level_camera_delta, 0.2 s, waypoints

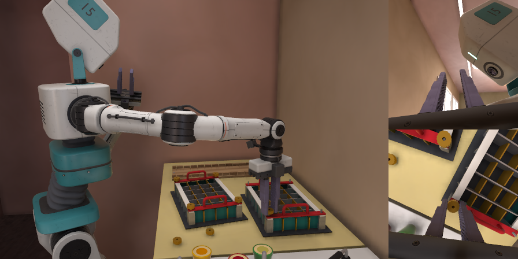R 223 445 852, 0 100 0, 92 0 40, 25. L -261 17 1146, 21 -74 -63, -98 -14 -16, 30. Base. Camera 1347, -1 21 98, 100 3 0

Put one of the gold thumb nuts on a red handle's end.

R500504500500500500476 L500500500 B500500500
